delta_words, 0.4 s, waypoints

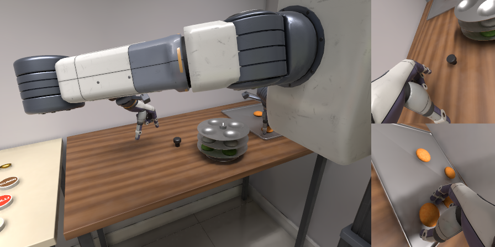R 363 460 932, 0 100 0, 57 0 82, 66, tips 15 6 125, 24 87 125, 6 87 125, -10 40 66, -21 39 59. L -157 381 780, 0 100 0, -53 0 -85, 71, tips 15 12 123, 15 -104 124, 6 -44 75, -10 -41 66, -21 -40 59. Base. Camera 484, -1 42 91, 100 3 0

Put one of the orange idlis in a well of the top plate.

R right 0 tipaway 0 close 22t500512500i500490500m500491500r500500500l500500500 L right 0 tipaway 0 close 1t500500500i500498499m500500500r500500500l499500500 B500500500
